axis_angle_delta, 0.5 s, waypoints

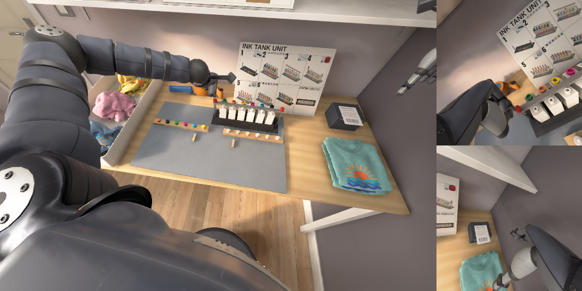R 699 -260 343, 0 0 -100, 89 -46 1, 96, tips 15 -12 123, 21 106 124, 4 106 125, -13 107 122, -28 104 102. L 617 312 153, 12 0 -99, -95 -29 -12, 0, tips 21 -44 80, 17 -46 124, 6 -44 74, -10 -40 66, -22 -38 59. Base. Head 27 56. Camera 112 32 619, 50 25 -83, 46 -89 0

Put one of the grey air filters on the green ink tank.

right position: 0.1 0.0 -0.1; rotation: 0.05 0.99 0.11 0.1
left position: 0.0 -0.1 0.5; rotation: 0.00 1.00 -0.02 6.7; index: 0.0 -0.2 0.1; middle: 0.0 0.0 0.1; ring: 0.0 0.0 0.1; little: 0.0 0.0 0.0
base: 0.0 0.0 0.0
